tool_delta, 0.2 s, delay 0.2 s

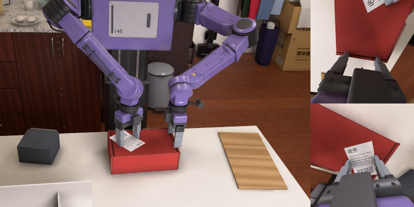R -44 782 1060, 1 100 -3, -71 -2 -70, 68. L 128 780 1083, 0 100 0, -19 0 98, 80. Base. Camera 873, 4 51 86, 100 -7 0

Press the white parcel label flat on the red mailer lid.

R504496502501499510499 L500500505500500500501 B500500500
